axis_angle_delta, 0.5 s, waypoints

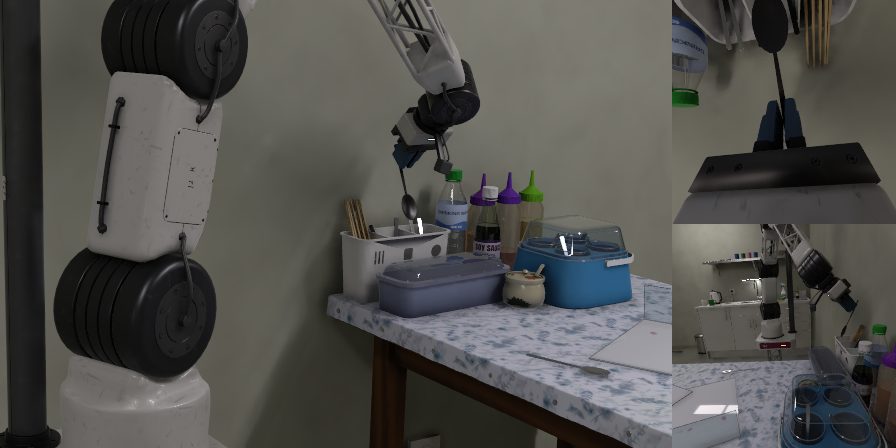R 771 422 274, 0 69 -73, -100 -2 -2, 7. Camera -557 -1260 558, 56 80 -19, 82 -57 4

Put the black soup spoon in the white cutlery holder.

position: 0.0 1.0 -0.1; rotation: 0.44 0.78 -0.45 2.0; gripper: 0.0
